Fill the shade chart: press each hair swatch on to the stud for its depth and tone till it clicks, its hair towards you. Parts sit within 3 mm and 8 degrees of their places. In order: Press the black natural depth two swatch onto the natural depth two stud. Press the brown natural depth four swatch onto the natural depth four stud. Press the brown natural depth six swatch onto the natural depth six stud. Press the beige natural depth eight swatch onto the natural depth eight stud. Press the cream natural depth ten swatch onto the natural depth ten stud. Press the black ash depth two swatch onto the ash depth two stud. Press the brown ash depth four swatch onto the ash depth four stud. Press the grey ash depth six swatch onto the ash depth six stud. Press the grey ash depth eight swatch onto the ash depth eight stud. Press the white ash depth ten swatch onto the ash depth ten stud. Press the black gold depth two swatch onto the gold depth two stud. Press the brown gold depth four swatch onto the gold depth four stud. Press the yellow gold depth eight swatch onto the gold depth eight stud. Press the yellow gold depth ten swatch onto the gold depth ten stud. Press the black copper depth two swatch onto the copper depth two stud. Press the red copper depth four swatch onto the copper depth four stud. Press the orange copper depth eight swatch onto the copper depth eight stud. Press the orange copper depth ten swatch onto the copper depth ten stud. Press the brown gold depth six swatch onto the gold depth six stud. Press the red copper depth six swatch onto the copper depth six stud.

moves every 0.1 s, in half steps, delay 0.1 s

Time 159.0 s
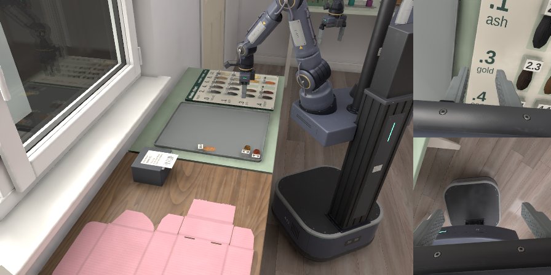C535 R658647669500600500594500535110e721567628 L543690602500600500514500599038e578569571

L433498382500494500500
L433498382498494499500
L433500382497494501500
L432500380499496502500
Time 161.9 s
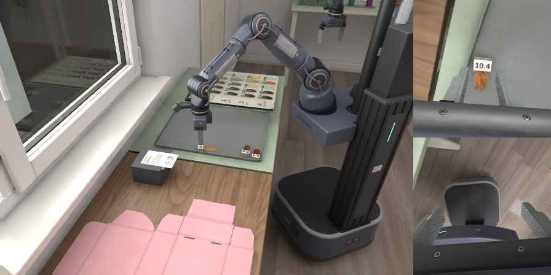C535 R658647669500600500594500535110e721567628 L494693516500600500499500600038e546594559

L500532500
L500526500
L503516499
L502508505
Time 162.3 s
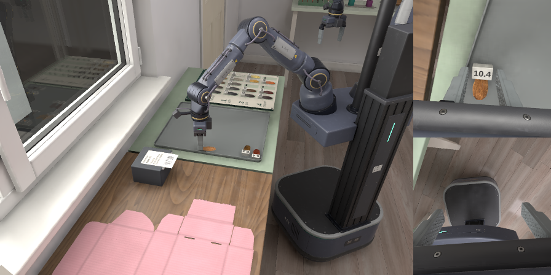C535 R657647668500600500594500535110e721567628 L494700517500600501499499600038e544597558

L503502514
L501500518
L501500509
L502504501
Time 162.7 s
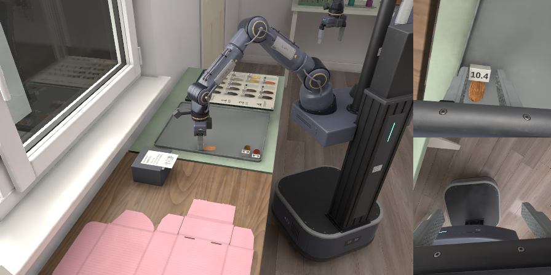C535 R658647669500600500594500535110e721567628 L494701519500600500499500600038e544597559

L503510499
L503508499499500502484
hold
hold
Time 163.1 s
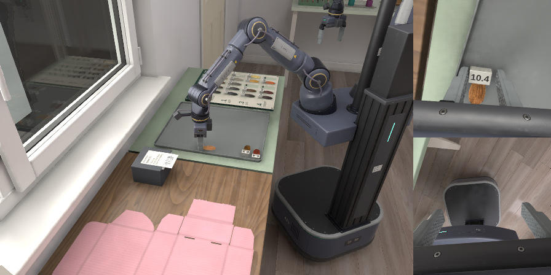C535 R657647668500600500594500535110e721567628 L494703519500600500499500600038e544598559

hold
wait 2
L503490499
L502476501500500500490
L503458503
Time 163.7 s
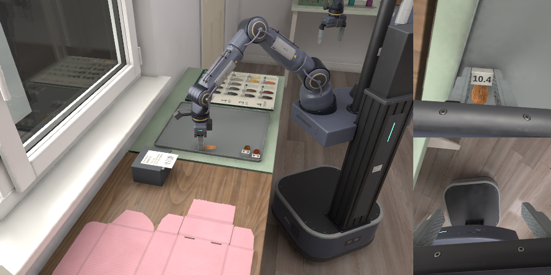C535 R657647669500600500594500535110e721567628 L494702519500600500499500600029e544597559

L505442509500502500500
L517444526
L531466551500502500500
L546486579501504498500
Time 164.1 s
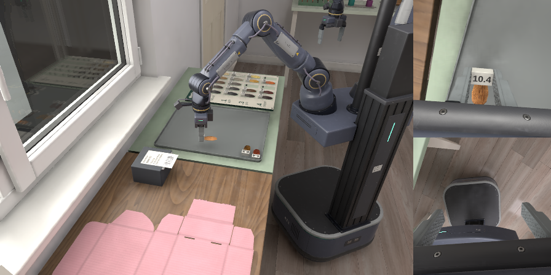C535 R657647668500600500594500535110e721567628 L496692522499600500500500600029e549591561

L558494601501504498500
L564498613500504500500
L567498616500506500500
L565498615501506498500
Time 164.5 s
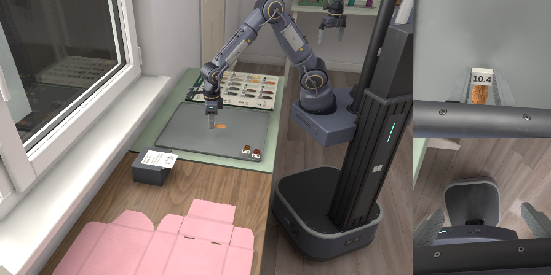C535 R658647669500600500594500535110e721567628 L507690542500600500503500600029e560580568

L567498618501506498500
L567498616500506500500
L567498616
L565498615503504499500
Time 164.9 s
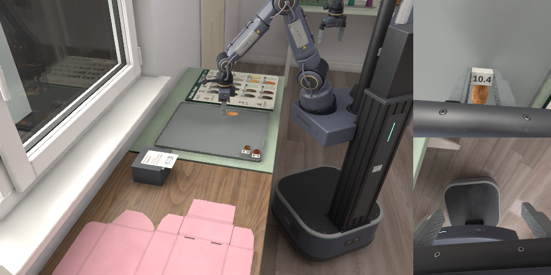C535 R657647669500600500594500535110e721567628 L521690568500600499508501600029e572572569

L565500615501506498500
L567500616500506500500
L566498613500504500500
L567498616503504499500
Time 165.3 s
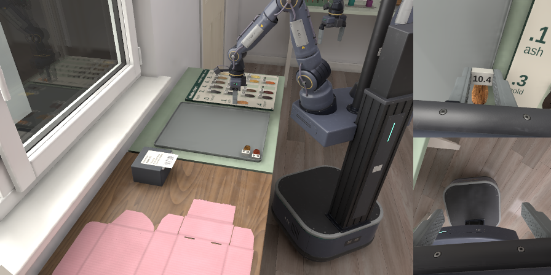C535 R658647669500600500594500535110e721567628 L535690593500600499512501599029e577570570

L566500613503504499500
L565498615500504500500
L565498615500504500500
L567498618503506499500
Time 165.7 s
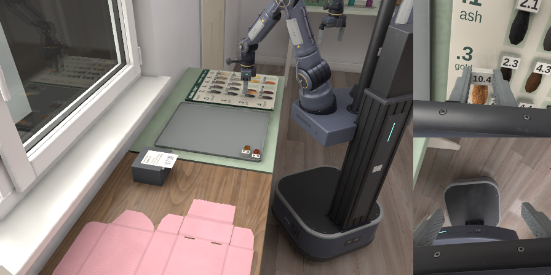C535 R658647669500600500594500535110e721567628 L549690619500600499515501599029e577570579

L565498615503506499500
L567498616
L567500616500504500500
L565502615500506500500
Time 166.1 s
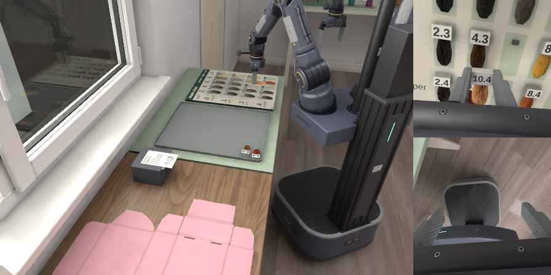C535 R658647669500600500594500535110e721567628 L563690644500600499518501598029e579573595

L565504617502506501500
L557512603503506499500
L550520585
L535520562502502501500
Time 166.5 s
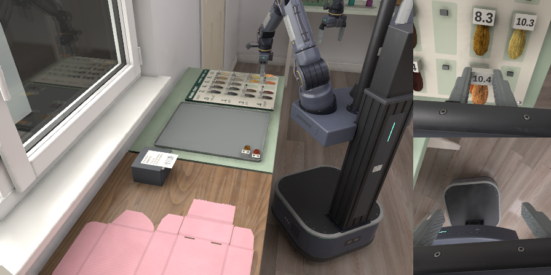C535 R658647669500600500594500535110e721567628 L577692669500600499523501597029e584579613

L520514536502502501500
L507508514
hold
L500498500
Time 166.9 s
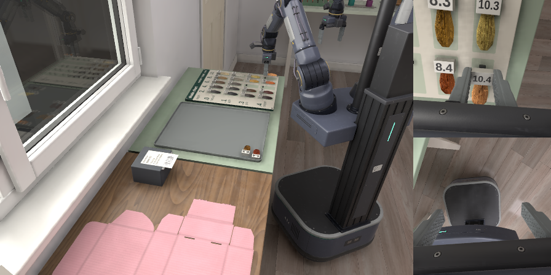C535 R658647669500600500594500535110e721567628 L582695678500600500524500597029e587583621

hold
hold
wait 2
L498500495
hold
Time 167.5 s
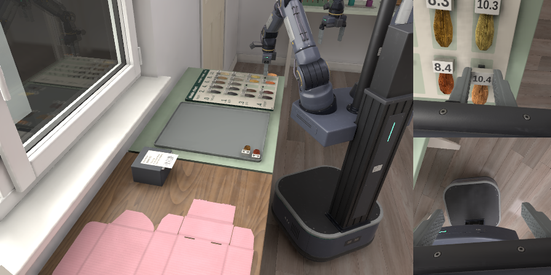C535 R658647669500600500594500535110e721567628 L582695679500600500524500597029e587583621

hold
hold
L500508500500498500500
L500518500
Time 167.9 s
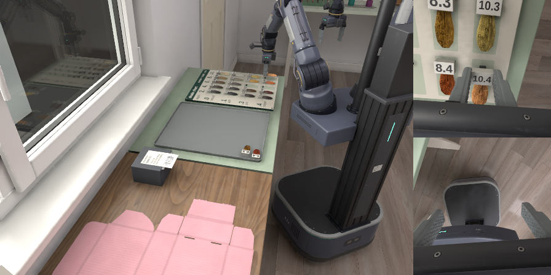C535 R658647669500600500594500535110e721567628 L582696678500600500524500597029e587583621

L498522499500498500500
L500518500
L501516498
L501512498
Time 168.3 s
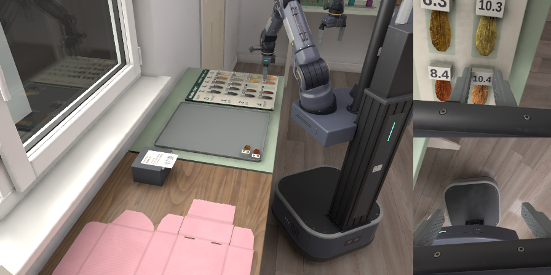C535 R658647669500600500594500535110e721567628 L582700678500600500523500597029e587585624

L501508498
hold
hold
L501504498498500499515
L501502498498500499509
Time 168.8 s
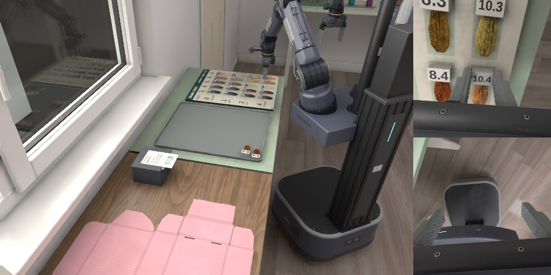C535 R658647669500600500594500535110e721566628 L581701678500600501523499597029e587586624

L501500498
L501498498
L501486498
L501472498e495490485
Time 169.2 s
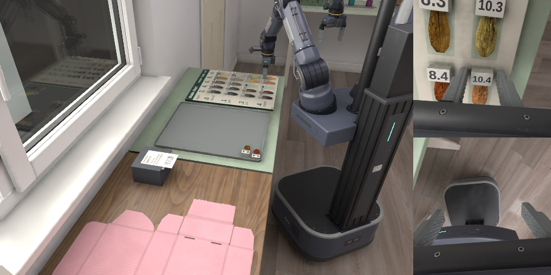C535 R658647669500600500594500535110e721567628 L581701678500600500523500597038e587586624

L499456493500498500500e493482474
L492448484500496500500
L478460459500490500500
L465482432500482500500
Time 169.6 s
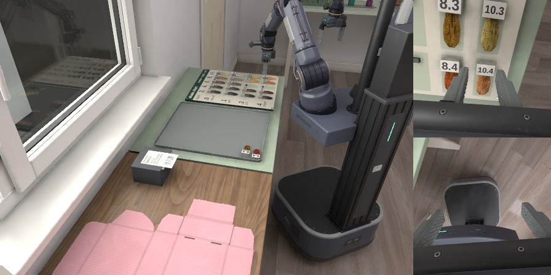C535 R658647669500600500594500535110e721567628 L580691676500600500520500598038e586582618

L451492407500474500500
L443496391500470500500
L442498382500468500500
L447500381500468500500
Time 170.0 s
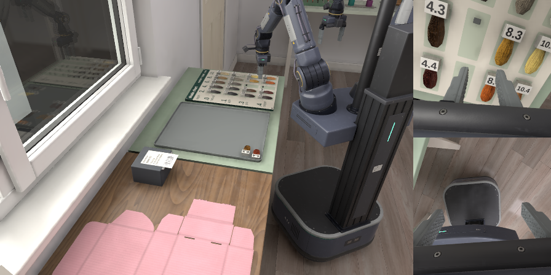C535 R658647669500600500594500535110e721567628 L569690655500600500501500600038e582575605

L449500380497468501500
L450498378497468501500
L454498380500468500500
L458498379500468500500
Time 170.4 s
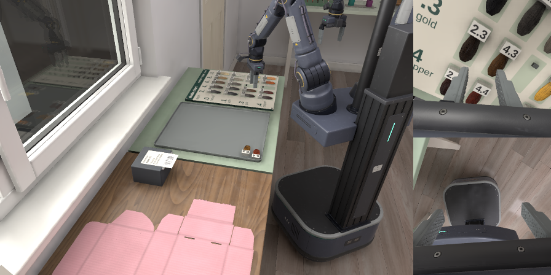C535 R658647669500600500594500535110e721567628 L558690629500600500477500597038e580570588

L460498376498466499500
L464498377499468502500
L465500378499470502500
L468500372498468499500
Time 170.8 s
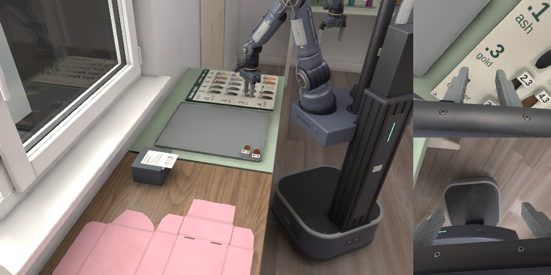C535 R658647669500600500594500535110e721567628 L550690603500600501454499589038e581568571

L471498374498468499500
L475498375499468502500
L477498372499466502500
L477498370497468501500
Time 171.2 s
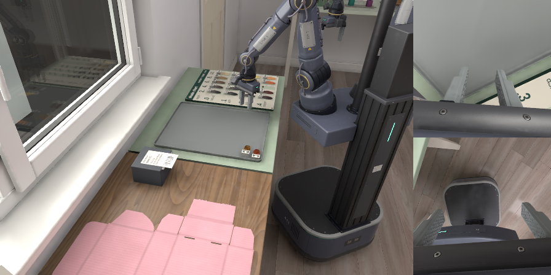C535 R658647669500600500594500535110e721567628 L544690576500600501433499575038e585567559

L481498371498468499500
L484500370498468499500
L486500369497468501500
L489500368497468501500
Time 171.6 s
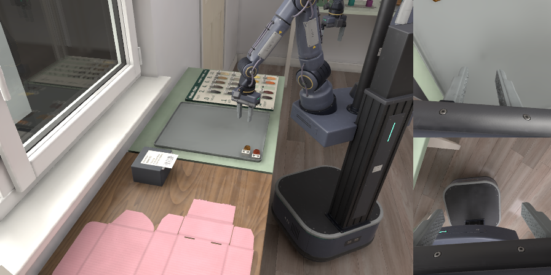C535 R658647669500600500594500535110e721567628 L540690547500600500417500556038e584568561

L493500370500468500500
L496502371500470500500
L498508387499474502500
L501510408497478501500
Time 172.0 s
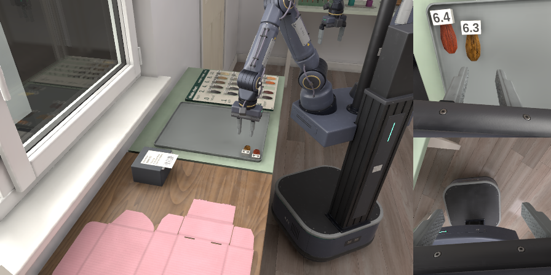C535 R657647669500600500594500535110e721567628 L538690520500600500407500535038e567575568

L504506443498486499500
L503502471500492500500
hold
L502500496
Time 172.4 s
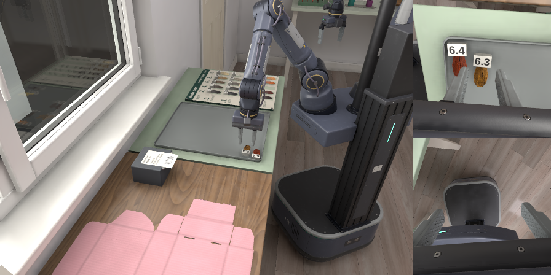C535 R657647668500600500594500535110e721567628 L539692509500600500404500526038e558582565

hold
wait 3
L504498502
hold
hold
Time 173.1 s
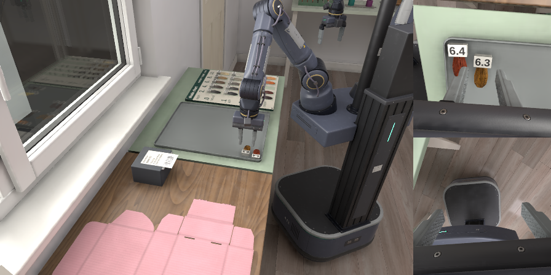C535 R657647668500600500594500535110e721567628 L539692509500600500404500526038e558582565

hold
L502512501
L500528500
L500534500
L500532500
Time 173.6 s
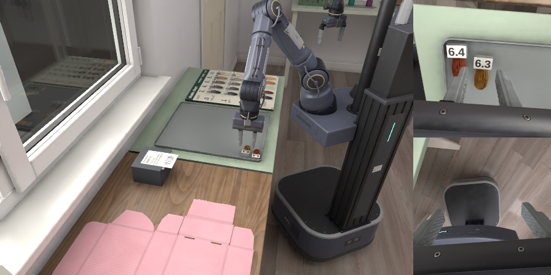C535 R658647669500600500594500535110e721567628 L539695509500600500404500526038e556584564

L503524499
L502514501
L497502501
L495500502
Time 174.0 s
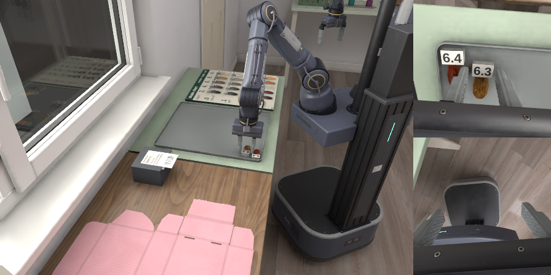C535 R657647668500600500594500535110e721567628 L539701509500600500404500526038e552587563

L496500500
L500504500
L502508501
L503510499500500500484
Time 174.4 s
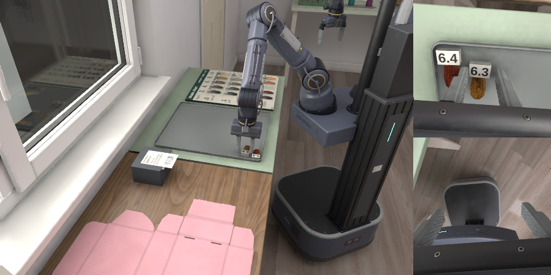C535 R657647668500600500594500535110e721567628 L538701510500600500404500526038e552588563

hold
hold
hold
hold
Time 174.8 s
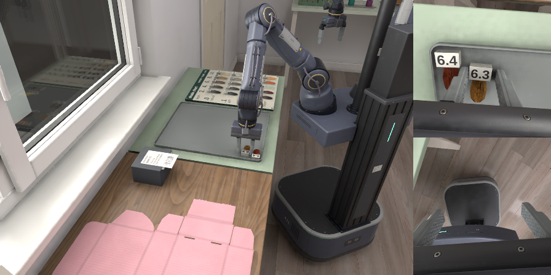C535 R657647668500600500594500535110e721567628 L538703509500600500404500526038e551589563

hold
L500496500
L502484501
L502468501499500502490
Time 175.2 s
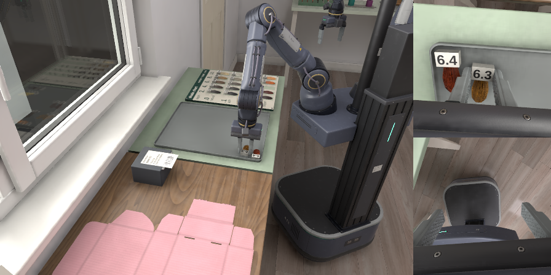C535 R657647668500600500594500535110e721567628 L538703509500600500404500526030e551588563

L502450505499502502500
L504440517500506500500
L506454543501514498500
L506478571501522498500
